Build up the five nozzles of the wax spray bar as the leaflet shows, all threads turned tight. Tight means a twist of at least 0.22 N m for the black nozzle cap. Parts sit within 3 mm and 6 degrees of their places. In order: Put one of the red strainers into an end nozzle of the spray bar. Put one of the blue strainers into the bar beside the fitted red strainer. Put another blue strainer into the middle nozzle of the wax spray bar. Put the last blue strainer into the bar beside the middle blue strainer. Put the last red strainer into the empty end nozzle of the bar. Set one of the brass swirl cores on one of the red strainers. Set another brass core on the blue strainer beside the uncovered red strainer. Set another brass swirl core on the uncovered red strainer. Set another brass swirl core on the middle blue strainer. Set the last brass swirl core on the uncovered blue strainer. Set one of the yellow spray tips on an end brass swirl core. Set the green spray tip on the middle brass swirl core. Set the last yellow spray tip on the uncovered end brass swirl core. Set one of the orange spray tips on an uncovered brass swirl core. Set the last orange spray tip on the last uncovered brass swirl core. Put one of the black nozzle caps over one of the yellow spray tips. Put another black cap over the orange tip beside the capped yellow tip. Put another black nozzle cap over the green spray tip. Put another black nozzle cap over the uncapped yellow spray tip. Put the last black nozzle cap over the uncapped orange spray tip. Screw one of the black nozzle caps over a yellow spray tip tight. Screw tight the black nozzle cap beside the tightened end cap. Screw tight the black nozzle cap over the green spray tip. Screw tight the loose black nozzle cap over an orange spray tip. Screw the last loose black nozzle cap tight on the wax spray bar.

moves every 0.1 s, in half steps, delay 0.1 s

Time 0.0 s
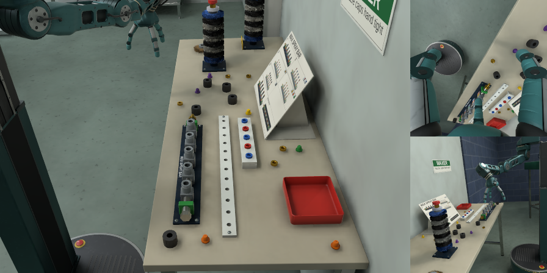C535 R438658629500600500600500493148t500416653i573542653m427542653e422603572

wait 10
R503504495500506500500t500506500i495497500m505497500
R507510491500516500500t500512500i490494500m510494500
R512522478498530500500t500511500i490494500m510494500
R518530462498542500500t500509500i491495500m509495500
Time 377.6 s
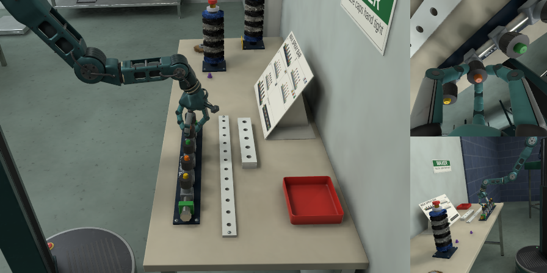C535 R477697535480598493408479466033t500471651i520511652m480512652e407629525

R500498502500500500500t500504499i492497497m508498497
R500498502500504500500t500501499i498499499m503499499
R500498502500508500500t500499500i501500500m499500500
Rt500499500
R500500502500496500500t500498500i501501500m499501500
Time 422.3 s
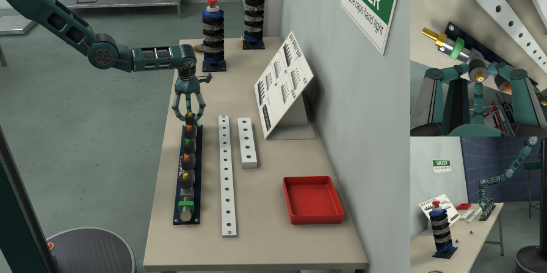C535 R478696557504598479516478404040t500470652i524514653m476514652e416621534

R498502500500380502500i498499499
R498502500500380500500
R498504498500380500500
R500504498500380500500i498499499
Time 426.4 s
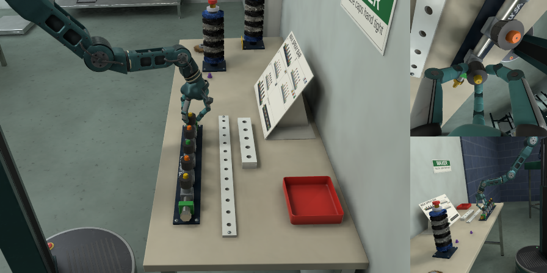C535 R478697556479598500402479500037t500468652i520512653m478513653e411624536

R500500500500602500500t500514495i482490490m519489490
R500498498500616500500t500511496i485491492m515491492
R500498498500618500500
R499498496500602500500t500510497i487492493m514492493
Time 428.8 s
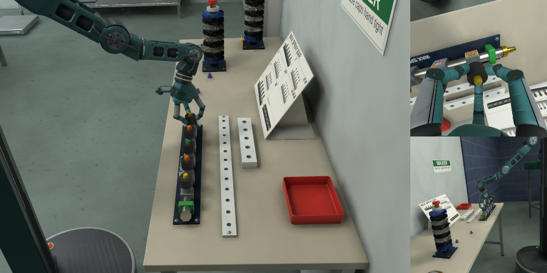C535 R478698557515598514570479568032t500472651i519511652m479512652e424612541

R493498495502540502500i479490489m521489489
R493498495502540502500i479490489m522489489
R493498495502540502500i479490489m522489489
R493498495500540500500i479490489m522490489
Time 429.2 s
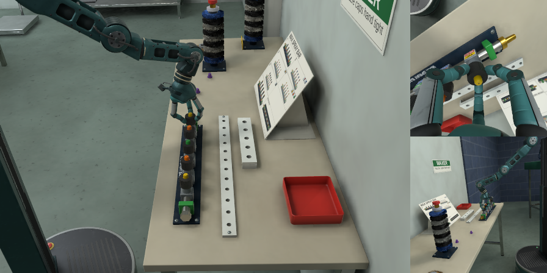C535 R479698557519598510586479546032t500472651i519511652m479512652e425611540

R493498495500540500500i479490488m522490488
R493498497500540502500i478490488m522490488
R493498497502540502500i478490488m522490488
R491498497502540500500i478490488m522490488
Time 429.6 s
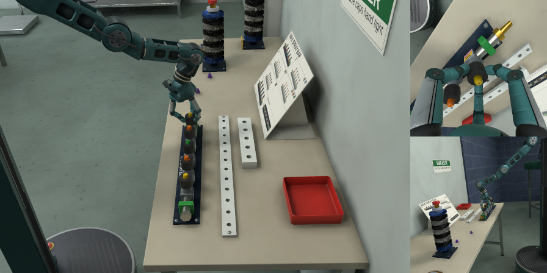C535 R479698557521598504596479521032t500472651i519511652m479512652e426610540

R491498497502540500500i478491488m522490488
R491498497500540502500i478491488m522490488
R491498497500538502500i478491488m522490488
R491498497502524500500i478491488m522490488
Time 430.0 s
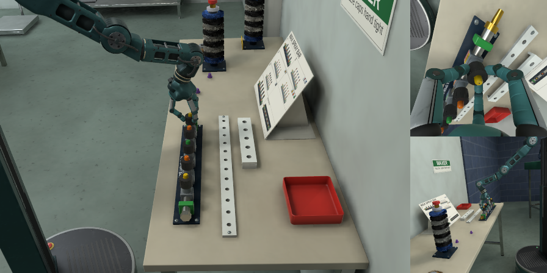C535 R479698557521598498598479494032t500472651i519511652m479512652e425611539

Ri478491488m522491488
Ri478491488m522491488
R491498497500500502500i478491488m522491489
Ri478491488m522491489
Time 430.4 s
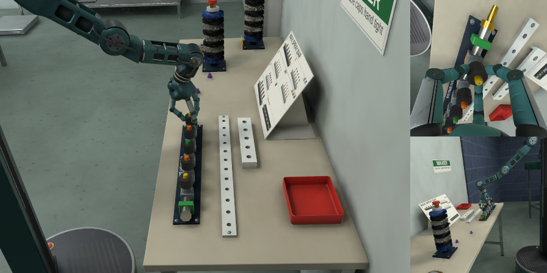C535 R479698557522598497597478487032t500472651i519511652m480512652e424612538

Ri478491488m522491489
Rt500517493i474489485m525489486
R487496498500504500500t500521490i470486480m530486481
R486496498500506500500t500522490i469486480m531486481
Ri469486479m531486480
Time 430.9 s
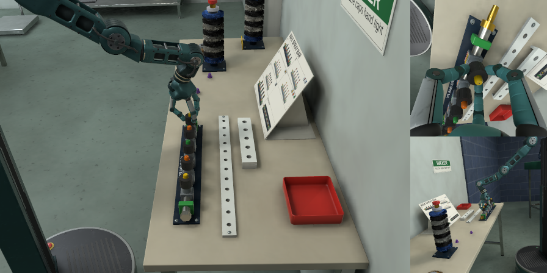C535 R479698557521598496597478486032t500472651i519511652m480512652e425612538

R486494498502504502500i468486479m531486480
R486494498502516502500i468486479m531486480
R486496498500530502500i468486479m531486480
R486496498500538500500
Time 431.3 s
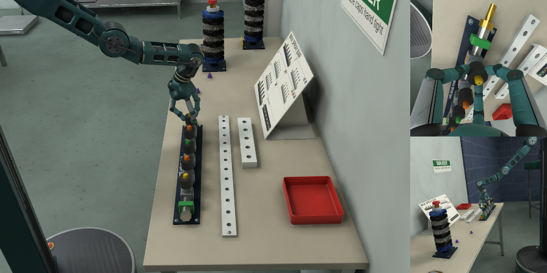C535 R479698557521598496596479480032t500473651i519511652m480512652e423613538

R486494498500540500500
R486496498500540502500
R486496500502540502500
R486494500502540502500
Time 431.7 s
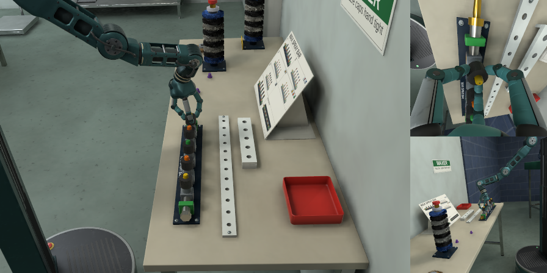C535 R479698557519598490587478455032t500473651i519511652m480512652e422615537

R486494500502540500500
R486496500500540500500
R486496500500540502500
R486494500500540502500
